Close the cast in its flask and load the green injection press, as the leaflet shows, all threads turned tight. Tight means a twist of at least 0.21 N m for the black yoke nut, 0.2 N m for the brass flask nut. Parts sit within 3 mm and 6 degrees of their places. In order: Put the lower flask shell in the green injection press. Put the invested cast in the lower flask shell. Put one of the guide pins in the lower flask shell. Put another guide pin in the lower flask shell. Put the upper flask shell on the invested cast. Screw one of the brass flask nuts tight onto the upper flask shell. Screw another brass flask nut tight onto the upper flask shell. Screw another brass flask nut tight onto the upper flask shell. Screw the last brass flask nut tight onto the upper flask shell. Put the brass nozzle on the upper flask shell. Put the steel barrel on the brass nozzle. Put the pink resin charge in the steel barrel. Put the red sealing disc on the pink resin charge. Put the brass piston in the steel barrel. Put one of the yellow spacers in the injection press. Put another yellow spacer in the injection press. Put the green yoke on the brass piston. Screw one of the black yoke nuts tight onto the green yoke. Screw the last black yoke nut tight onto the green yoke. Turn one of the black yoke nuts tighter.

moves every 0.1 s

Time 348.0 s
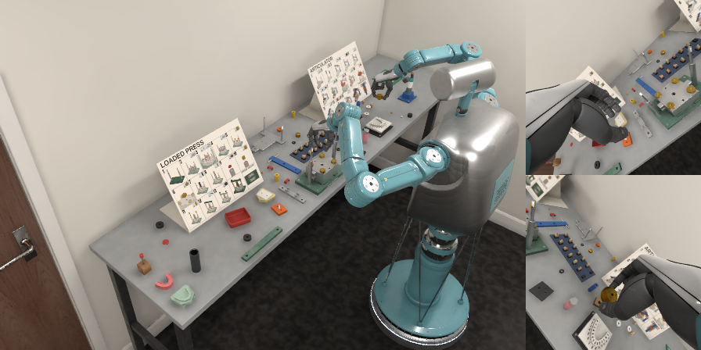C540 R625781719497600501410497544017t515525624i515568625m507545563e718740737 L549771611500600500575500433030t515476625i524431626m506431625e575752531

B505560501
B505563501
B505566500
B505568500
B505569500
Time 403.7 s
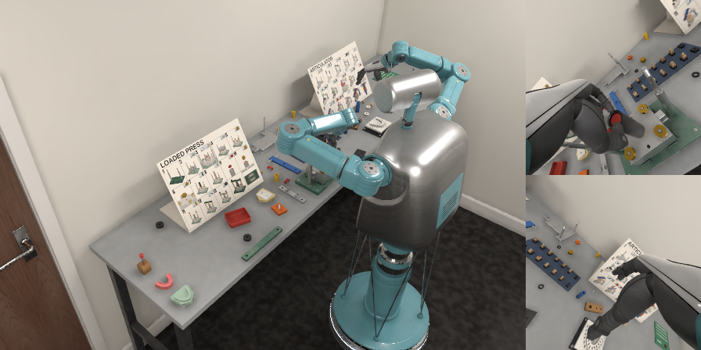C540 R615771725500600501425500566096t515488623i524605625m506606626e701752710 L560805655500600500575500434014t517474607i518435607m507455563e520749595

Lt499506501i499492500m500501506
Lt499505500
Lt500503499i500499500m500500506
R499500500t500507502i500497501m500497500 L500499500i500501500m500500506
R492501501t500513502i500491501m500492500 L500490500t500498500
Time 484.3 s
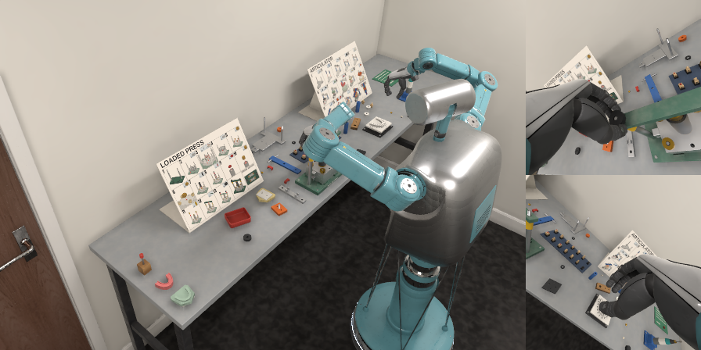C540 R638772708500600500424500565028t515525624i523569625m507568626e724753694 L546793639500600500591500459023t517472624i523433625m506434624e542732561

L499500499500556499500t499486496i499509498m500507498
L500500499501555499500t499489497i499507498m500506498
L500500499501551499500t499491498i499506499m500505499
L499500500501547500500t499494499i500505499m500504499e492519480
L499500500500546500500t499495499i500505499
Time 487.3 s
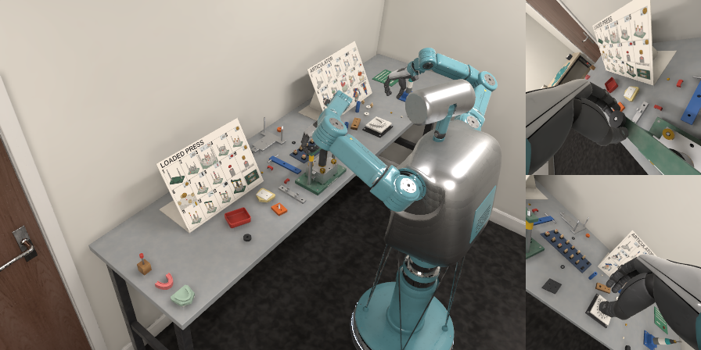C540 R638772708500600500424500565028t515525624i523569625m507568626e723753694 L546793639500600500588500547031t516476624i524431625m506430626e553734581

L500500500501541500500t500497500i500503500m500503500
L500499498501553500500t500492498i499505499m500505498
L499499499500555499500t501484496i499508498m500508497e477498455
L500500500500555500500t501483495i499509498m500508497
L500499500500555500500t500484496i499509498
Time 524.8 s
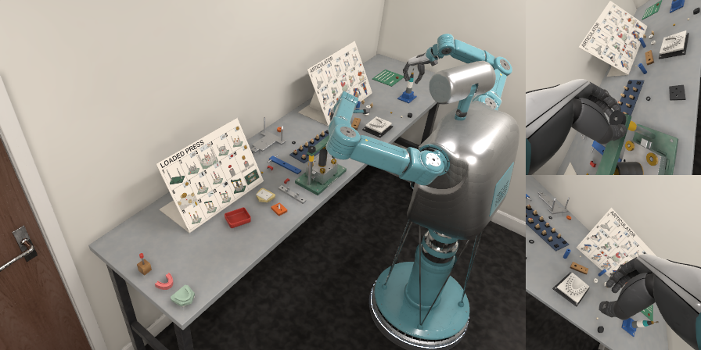C540 R666772740500600500424500565028t515525624i523569625m507568626e751753727 L575793672500600499513499401024t515471624i524432625m506432625e564740577

L499500501501546500500e492532500
L500500501501539500500t500495499i499503499m500502499e494532509
L500500500500524500500t500499500i500500499m500499500
L501500500500502501500t499500500i500499500
L501500500500476501500t500501500i500498500m500498500
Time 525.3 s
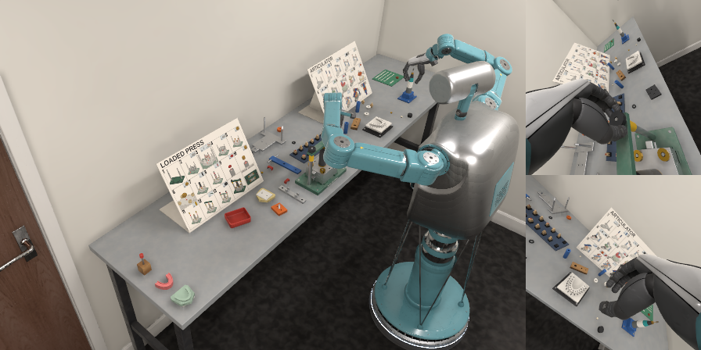C540 R666772740500600500424500565028t515525624i523569625m507568626e751753727 L575792672500600500476500403027t515473624i524431625m506431625e562751578

L501500500500459500500t500501499i500497500m500497500
L501500500500453500500i500498500m500498500
L501500500500452500500t501501500m500499500
L501500500500449500500m500501500
L501500501500447500500t500502500m500500501e512480532
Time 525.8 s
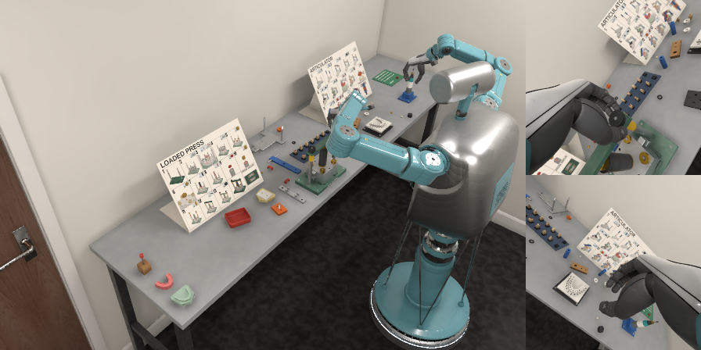C540 R666772740500600500424500565028t515525624i523569625m507568626e751753727 L575793672500600499558499419031t516475624i524429625m506430625e564741581

L501499501501445500500t500502500
L500500501500444500500
L500500501500444500500e522488546
L501500501500445500500
L501500501500445500500e529491544
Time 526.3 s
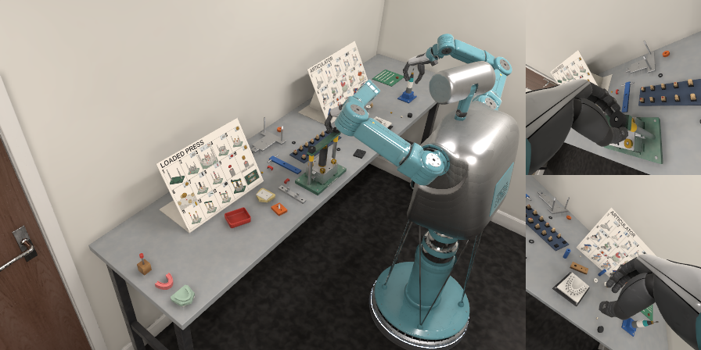C540 R666771740500600500424500565028t515525624i523569625m507568626e751753727 L575792672500600500600500505033t515476624i524429625m506429626e574734603

L501501500499446500500e530494541
L501499500499463500500
L501500500500484500500
hold
hold
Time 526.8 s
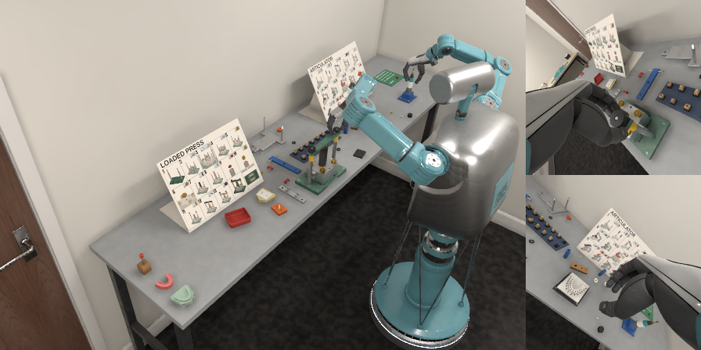C540 R666772740500600500424500565028t515525624i523569625m507568626e751753727 L575793672500600500588500547033t515476624i524429625m506429626e582733615

hold
L500500501500499500500t500497500i500504500m500504499e503497502
L499500501500501500500
L499500501500520500500t500499500i500501500m500502499
L500500500500542500500t501490498i499505499m500506498
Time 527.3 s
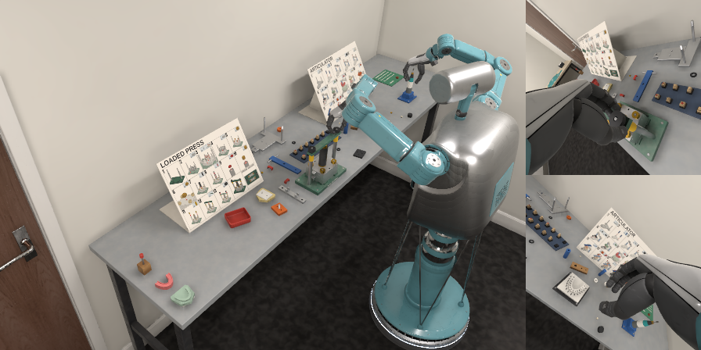C540 R666772740500600500424500565028t515525624i523569625m507568626e751753727 L575793673500600500595500530028t516474624i524431625m506431625e581732613

L500499499500553500500t502480494i498510497m500510496e478492460
L500499499500555500500t502477493i498511497m500512496
L500499499500554500500t500479493i499511497m500512496
L500499499501554499500t499481494i499509498e477510452
L499499499500555499500t499483495i499508498m500510497
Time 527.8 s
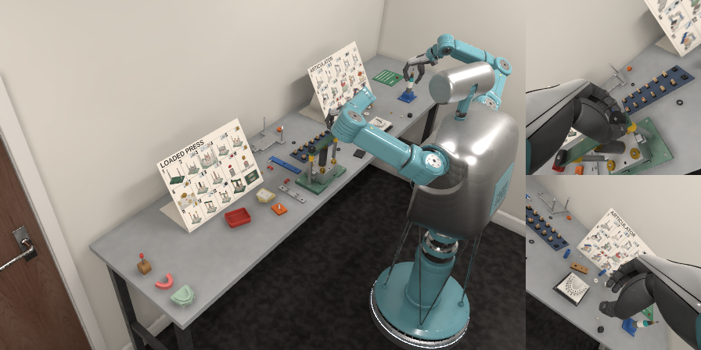C540 R666772740500600500424500565028t515525624i523569625m507568626e751754727 L575793672500600500577500437022t517471624i524434625m506433625e570733590

L499499500500555500500t499486496i499506499m500508498e484517461
L499500500500551500500t498489497i499505499m500507498
L499500500501547500500t498492498i500503499m500506498
L499500500500546500500t498494498i500502499m500505498
L499499501500546500500t498496499i500501500m500504499
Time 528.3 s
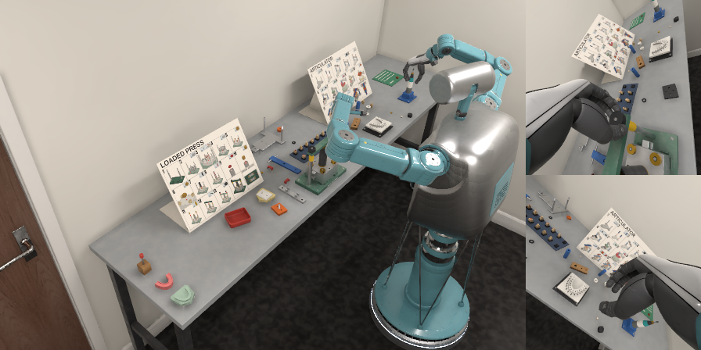C540 R666772740500600500424500565028t515525624i523569625m507568626e751753727 L575793672500600500499500400024t516472624i524433625m506433625e563743577

L499499501500541500500t498497499i500501500m500502499e494532508
L499500500501527500500t500499500m500501500
L499500500500507500500t500499500i500499500m500499500
L500500500499481500500t500501500i500498500m500498500
L501500500499461500500t499501500i500498500m500497500
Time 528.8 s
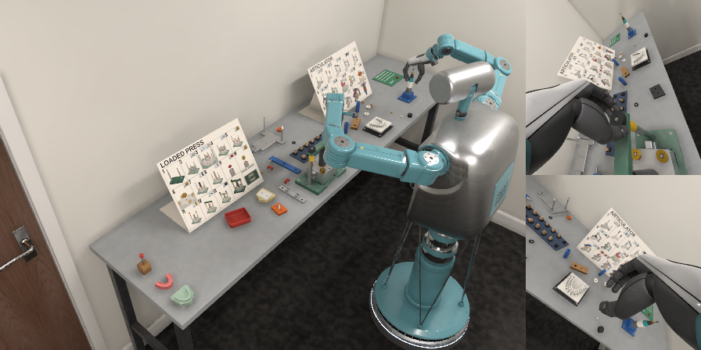C540 R666772740500600500424500565028t515525624i523569625m507568626e751753727 L575793672500600500487500401028t517474624i524432625m506431625e562750578

L501500500500453500500t500502500i500498500
L501500500500452500500i500498500
L501500500500451500500i500499500m500499500e508479518
L501500501500448500500t499501500
L501500501500445500500t499501500
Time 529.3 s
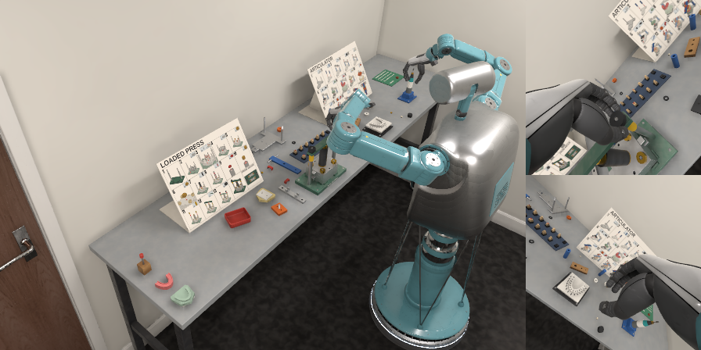C540 R666771740500600500424500565028t515525624i523569625m507568626e751753727 L575793672500600499570499428031t516476624i524430625m506429625e565740584

L501500501500444500500t499502500e519484546
L501500501500444501500
L501500501500445500500i500499500e524493547
L501501501500445500500e528492544
L500500501500445500500i499500500m500501500e530493541
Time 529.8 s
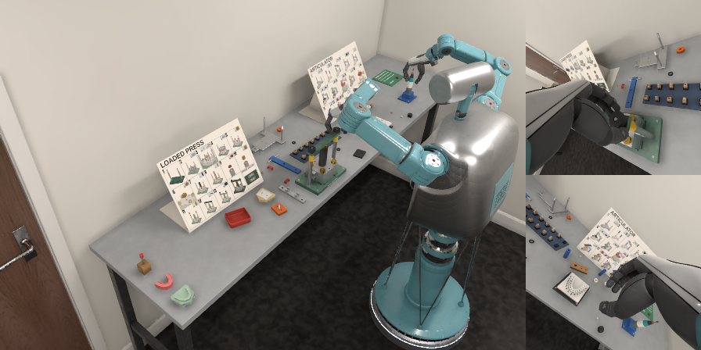C540 R666772740500600500424500565028t515525624i523569625m507568626e751754727 L575793673500600500598500520033t516477624i524429625m506429625e576734607

L501499501500458500500t499498500i500502500e524496531
L501500500500478500500t500490498i499505499m500505498
L500500499500506500500t500498500i500502500m500503500
L500501499500533500500t500496499i500502500m500503499
L500500499500550500500t501486496i499507498m500508497e480491464
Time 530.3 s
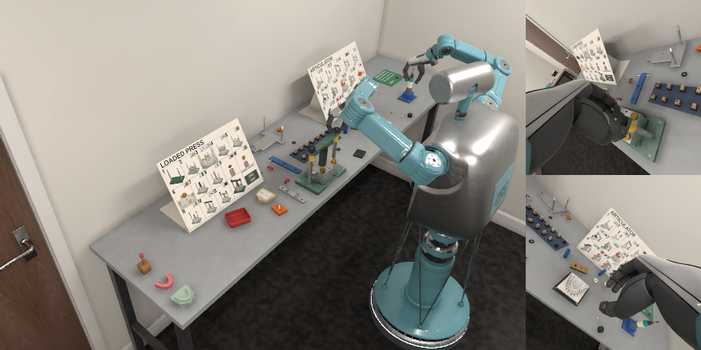C540 R666772740500600500424500565028t515525624i523569625m507568626e751753727 L575793673500600500598500519026t516473624i524432625m506432625e580732611

L500500499500555500500t502474491i499512496m500512495
L500500499500555500500t501477492i499511497m500510496
L500499500500554500500t501478493i499511497m500510497e477507453
L499499500500555500500t501479494
L499499500500555500500t501481494i498510498m500509497e483515458
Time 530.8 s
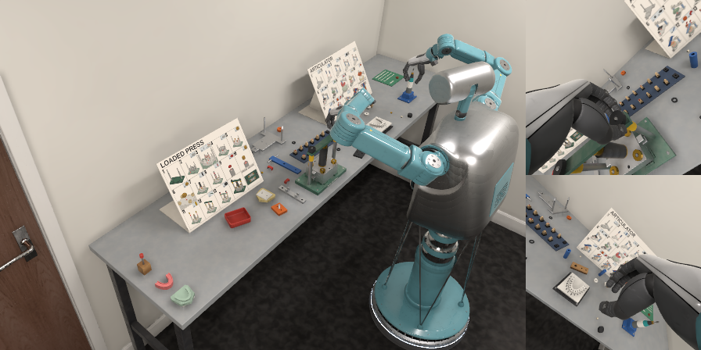C540 R666772740500600500424500565028t515525624i523569625m507568626e751754727 L575793672500600500569500428023t516471624i524433625m506433625e568734588

L499499500500553500500t501486496i499507499m500506498
L499500501500549500500t500488497i499506499
L499500501500546499500t500491498i499505499m500504499
L500500501500546500500t500493498i499503499m500503499
L500500501501545500500t500495498i500502499m500502499e493533505
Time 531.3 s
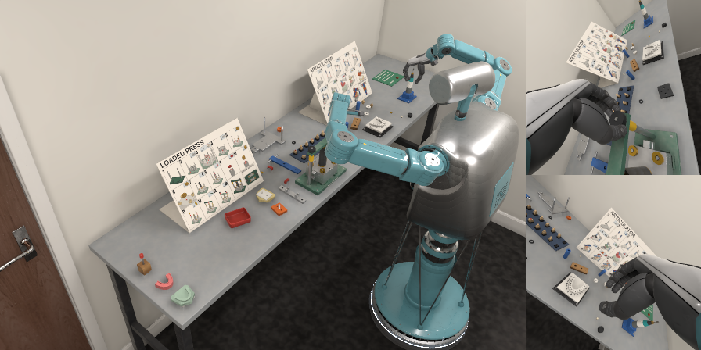C540 R666771740500600500424500565028t515525624i523569625m507568626e751754727 L575793672500600500489500401025t516473624i523433625m506433625e563744577

L500500501501533500500t500497500i500501500m500501500
L500500501500516500500t500499500i501500500m500499500
L501500500499491501500t500501500i500499500
L501500499499468500500i500498500m500498500
L501500499500456500500t500501500i500497500m500497500
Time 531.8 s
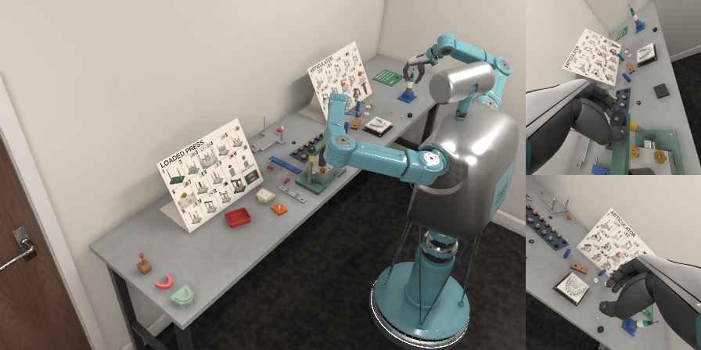C540 R666772740500600500424500565028t515525624i523569625m507568626e751753727 L575793672500600500497500400029t516475624i524431625m507432625e562748577

L501500500500453500500t500501500i500498500
L501500501500451500500
L501500501500448500500
L501500501501446500500t500501500
L501500501501445500500t500502500e517483542
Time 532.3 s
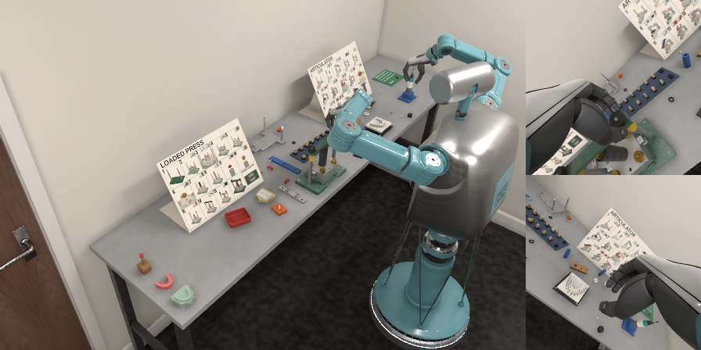C540 R666772740500600500424500565028t515525624i523569625m507568626e751753727 L575793672500600500578500437031t516476624i524429625m506430625e566739586

L501500501500444500500
L501499501500444500500m500499500
L501500501499445500500e527492547
L501501500499445500500e530491543
L501499500500451500500e528492535
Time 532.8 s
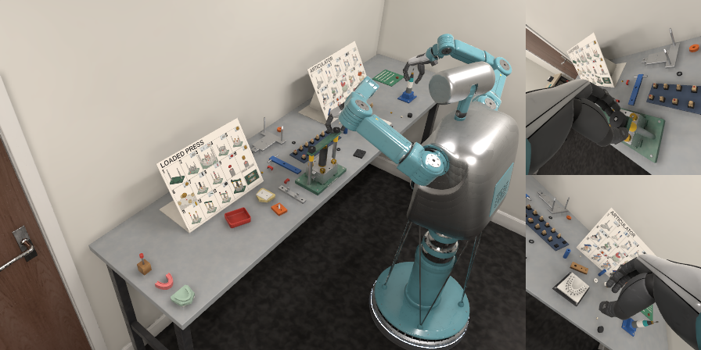C540 R666772740500600500424500565028t515525624i523569625m507568626e751754727 L575793672500600500595500531033t516477624i524429625m507429625e578734609

L501500500500471500500
hold
hold
hold
L500500501500498500500
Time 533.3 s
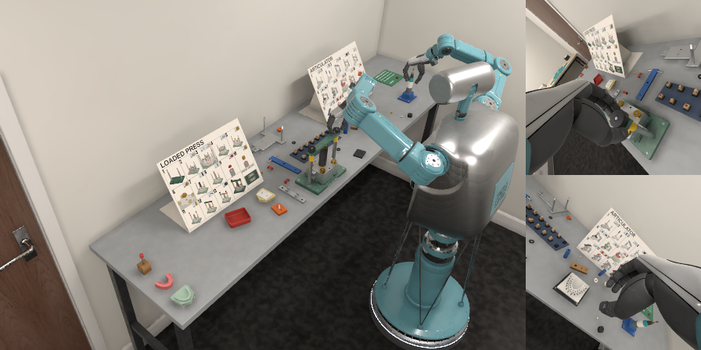C540 R666772740500600500424500565028t515525624i523569625m507568626e751754727 L575793672500600500589500546033t516477624i524429625m507429625e582733614

L500500501500500500500t500496500i500504500m500504500
L499500500500519500500
L499500499500541500500t499500500i500499500m500499500
L500500499500553500500t500494499i499502499m500502499e479491461
L500500499500555500500t501486496i499506498m500506497
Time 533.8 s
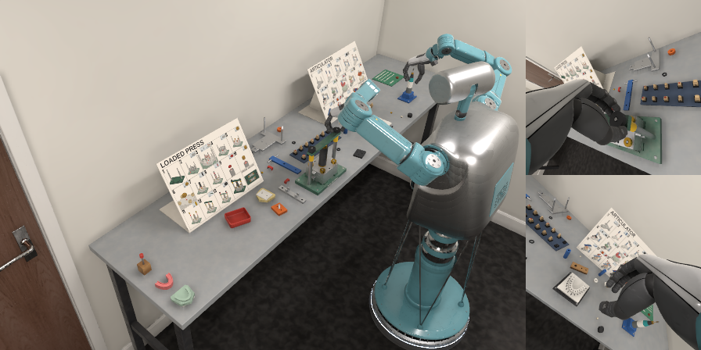C540 R666772740500600500424500565028t515525624i523569625m507568626e751754727 L575793672500600500600500491027t516473624i523432625m506431624e577731605

L500500499500554500500t502475492i499513497m499513496
L499500499500554500500t501475491i499513497e477510453
L499500499500555499500t501477492
L498500499500554499500t501479493i498510498
L498500500500551499500t500482495i498509498m500509497e487519467
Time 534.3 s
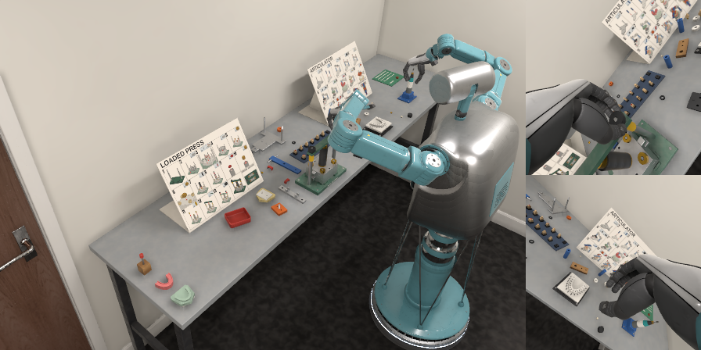C540 R666772740500600500424500565028t515525624i523569625m507568626e751753727 L575793672500600499548500412023t517471623i524434625m506433624e566737582

L498500500500548500500t500485496i499507498m500507498
L498500500500546500500t499489497i500505499m500505499
L498500501500545499500t499492498i500503499m501503499
L498500501500540499500t499496499i500502500m500502500e494532509
L498500501500526499500t500499500i500501500m500501500
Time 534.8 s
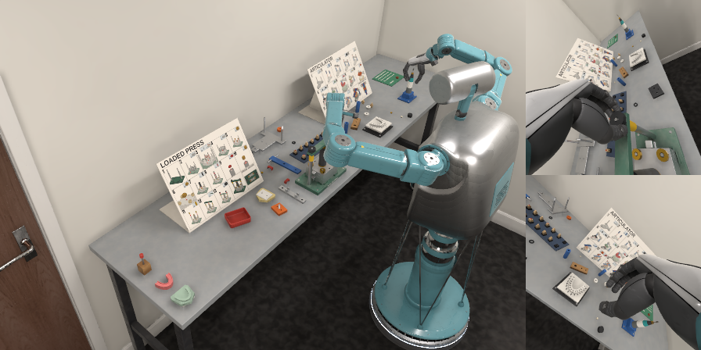C540 R666771740500600500424500565028t515525624i523569625m507568626e751753727 L575792672499600500472500404025t517473624i524433625m506433625e562749578

L499500501500506499500t500499500i499500500m499500500
L499500501500480499500t499500500i499499500m500499500
L500501500500461499500t499501500i500498500m500497500
L501500500500454499500t499502500i500497500m500497500
L501500500500452500500t500502499
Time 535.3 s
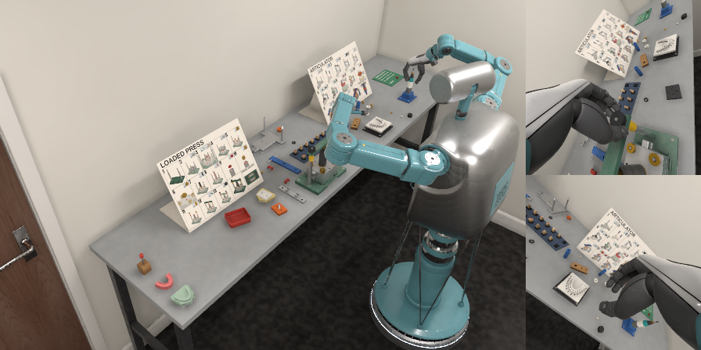C540 R666772740500600500424500565028t515525624i523569625m507568626e751753727 L575793672500600500521500402030t516475624i524430625m506430625e563746577

L500500500500450500500
L501500501500447500500t499502500
L501500501500445500500
L501500502501445500500m501500500
L500500501500445500500e520491546
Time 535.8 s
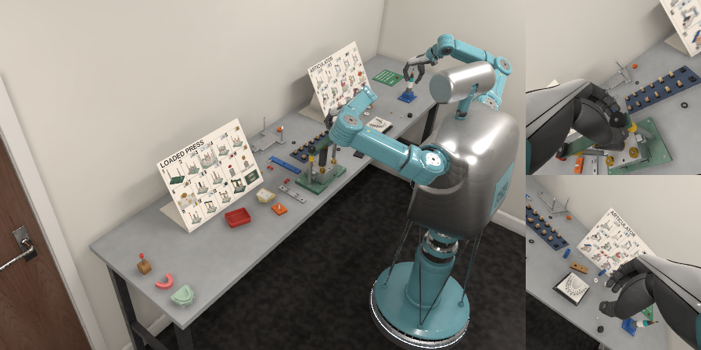C540 R666772740500600500424500565028t515525624i523569625m507568626e751753727 L575793672500600500592500461033t516477624i523430625m506429625e568738593

L501500501500444500500e524491546
L501500501499444500500e531485545
L501500501499445500500i500501500e532489542
L501500500500458500500t500498500m500501500e524495530
L501500500500478500500t500490498i500505499m500504499
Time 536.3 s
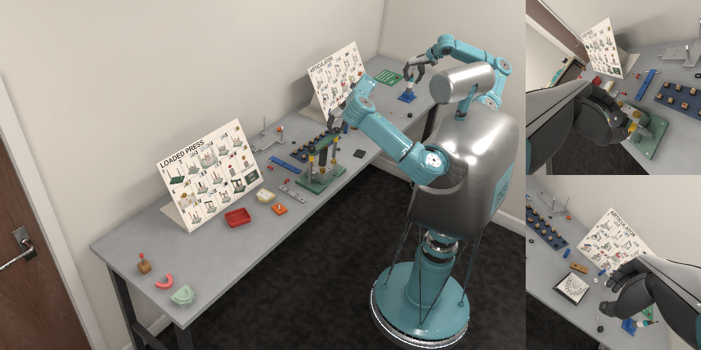C540 R666772741500600500424500565028t515525624i523569625m507568626e751754727 L575793673500600500589500546031t516476624i523430625m507430625e581734614

L500500500500506500500t499498500i500503500m500502500
L500500500500533500500t500496499i500503499m500502499
L500500499500550500500t501487497i499507498m499506498e479492464
L500500499500555500500t502477493i499512497m499511496
L500500499500555500500e477500455
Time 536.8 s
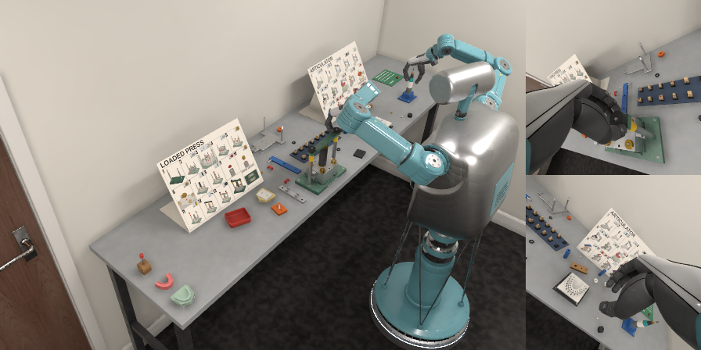C540 R666771740500600500424500565028t515525624i523569625m507568626e751753727 L575793672500600499598500479023t516471623i524433625m506433624e575731602

L499500500500554499500i499512497m500510497
L499500500500555499500t501482494i498511497m500508497e479512453
L499500500500555500500t501484495i499509497m500507498
L500500500501553500500t501487496i499507498m500505498
L499500500500549499500t500489497i499506499m500504499
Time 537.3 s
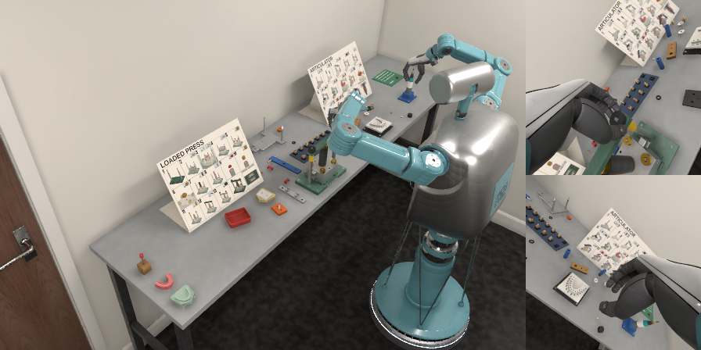C540 R666772740500600500424500565028t515525624i523569625m507568626e751754727 L575793672500600500538500408024t516472624i524433625m506433624e565738580

L499500500500546500500t500491498m500503499
L499500501500546500500t500492498i499506499
L499500501500545500500t500493498i500505499m500503499e494530506
L499500501501533500500t500497500i500502500m500501500
L500500500501516500500t500499500i500499500m500499500
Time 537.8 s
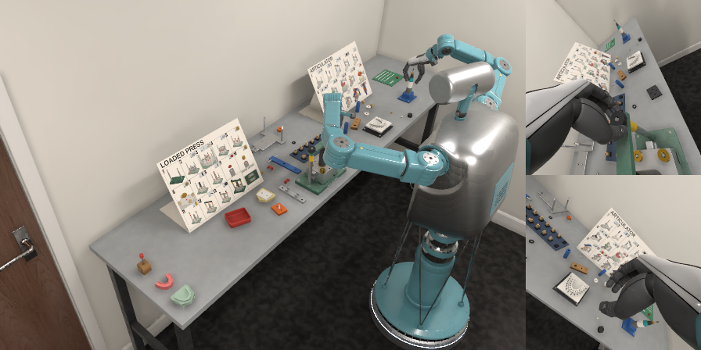C540 R666772740500600500424500565028t515525624i523569625m507568626e751754727 L574793672501600501470501405025t516473624i524433626m506433625e562751578

L500500500500491501500t499500500i500498500m500498500
L501500500499468501500t499501500i500498500m500498500
L501500500499456500500t500502500i500498500m500498500
L501500500500453500500e503485505
L501500500500451500500t501501499
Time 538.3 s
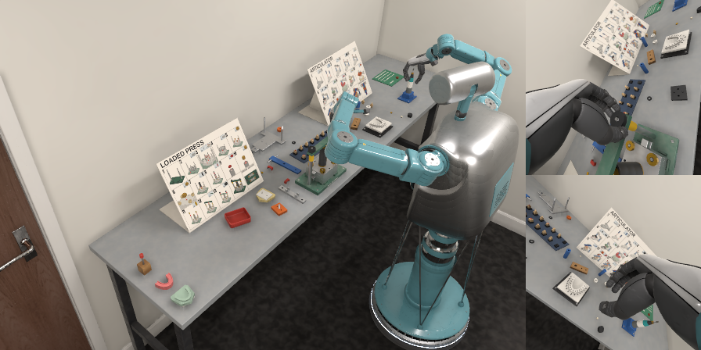C540 R666772740500600500424500565028t515525624i523569625m507568626e751754727 L575793672500600499531499405030t516475624i524430626m506431625e563745578

L501500501500448500500t500501500m500499500
L501499501501446500500
L502500501501445500500e516485543
L501500501500444500500t500501500m500499500
L500500501500444500500i500499500e523492549
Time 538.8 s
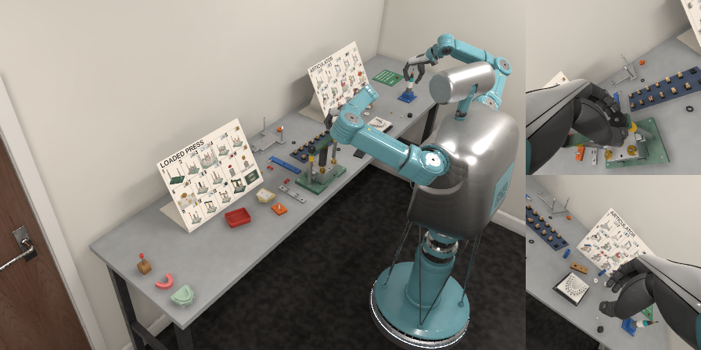C540 R666771740500600500424500565028t515525624i523569625m507568626e751753727 L575792672500600500596500473032t516477624i524430626m506429625e569738596

L501501500499445500500e528488546
L501501500499445500500e532486543
L501499501500451500500e529490535
L501499501500471500500
L500500500
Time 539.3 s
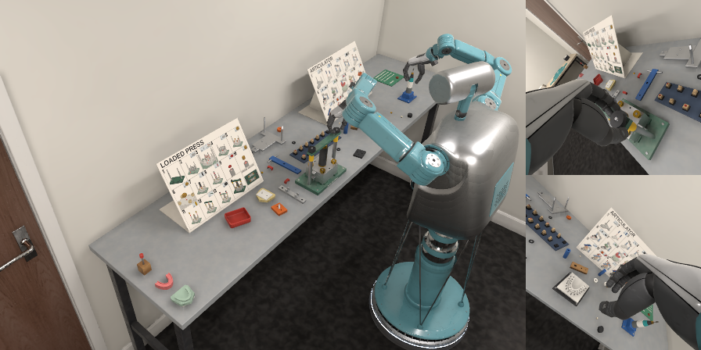C540 R666772741500600500424500565028t515525624i523569625m507568626e751754727 L575792673500600500588500547033t515477624i524429626m506429625e582734614

hold
hold
L500500500500498500500i500502500
L500500500500500500500t500496501i500505500m500504501e505491500
L500500500500520500500t500496501e498485487
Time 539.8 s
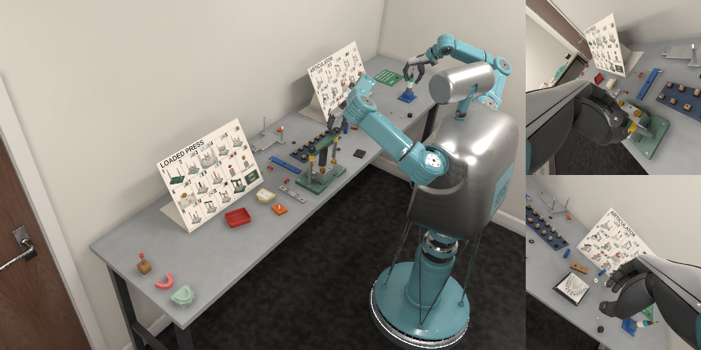C540 R666772741500600500424500565028t515525624i523569625m507568626e751754727 L575793673500600500589500545030t516476625i524431626m506431625e583733615

L500500499500542500500t499500500i500501500m500499500
L500500499500553500500t500496499i499503499m500501499
L500500499501554500500t500499499i500502499m501503499
L500500500501554500500m500501500
L500500499500555500500t500494498i500504499m500502499
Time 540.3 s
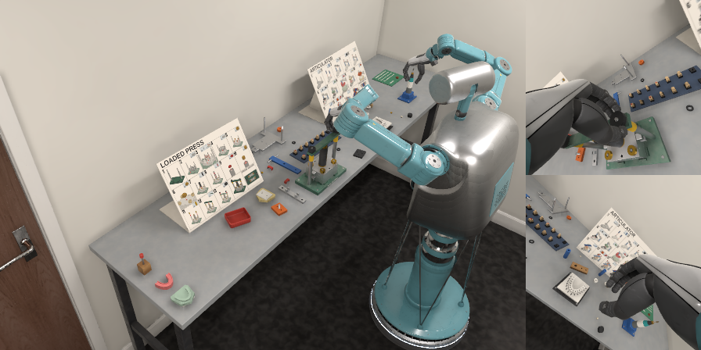C540 R666772740500600500424500565028t515525624i523569625m507568626e751754727 L575793672500600500589500454027t515474624i524432625m506432625e572731595

L500500499500555500500t500489498i499507499m500503499e480515455
L500500499500554500500m500504499
L499500500500551500500t500489497i499508498m500505498
L499500500500548499500m500506498
L499500500500546500500t501491497i499507498m500504498
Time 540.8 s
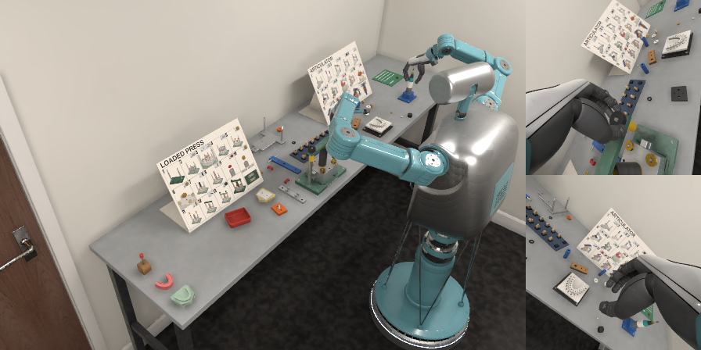C540 R666771740500600500424500565028t515525624i523569625m507568626e751754727 L575793672500600500516500401024t515471624i524433625m506432625e564741577

L499500501500546500500t501492498i499506499m500504499
L499499501500541500500t500495499i499504499m500502499e494531507
L499499500501527500500t499498500i500501500m500501500
L500500500500507501500t499500500i500499500m500499500
L500500500499481501500t499501500i500498500m500498500
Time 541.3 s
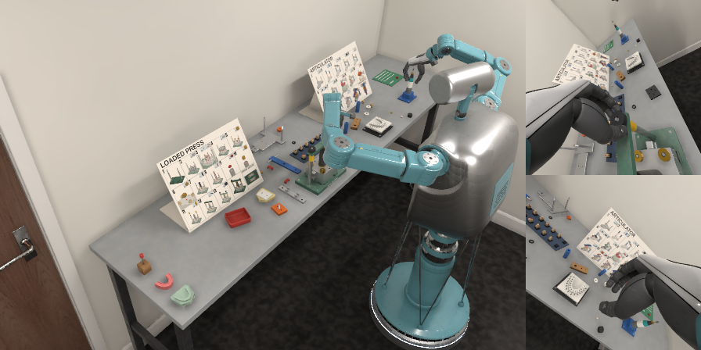C540 R666772740500600500424500565028t515525624i523569625m507568626e751754727 L575793672500600500474500403027t516473624i525432626m506432625e562751578

L501500500499462500500t499501500i500498500m500497500
L501500499500454500500t500501500i500498500
L501500500501452500500m500499500
L501500501501450500500
L501500501500447500500t500502500e512477530
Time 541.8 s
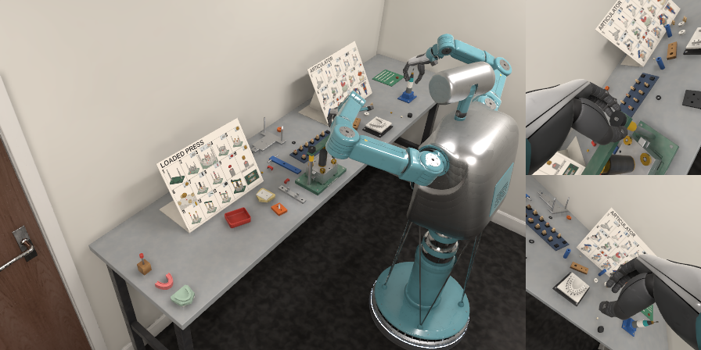C540 R666772740500600500424500565028t515525624i523569625m507568626e751754727 L575793672500600500555500416030t515475624i525430626m506429625e564742580

L501499501500445500500
L501499501500445500500t500502500
L501501501500445500500e521489546
L500500501500444500500i499499500
L501500501500444500500
